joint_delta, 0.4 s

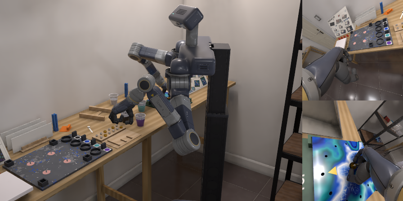R joints 23 92 132 87 31 38 -86, 178 -573 37, 0 0 -100, -94 -33 0, 15, tips 17 26 106, 17 68 107, 6 43 74, -10 40 65, -21 39 59. L joints 98 56 -47 127 74 -105 7, 322 380 274, 0 0 -100, -100 0 0, 15, tips 17 -26 107, 17 -68 108, 6 -44 74, -10 -40 66, -21 -39 60. Torso joints 620. Base. Camera 24 1741 934, 11 -92 -36, -99 -12 0

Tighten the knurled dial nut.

R497533547586468308360501t500500500i500500500m500500501r500499500l500500501 L499500500500500500501501t500500500m500500499r500500500l500500500
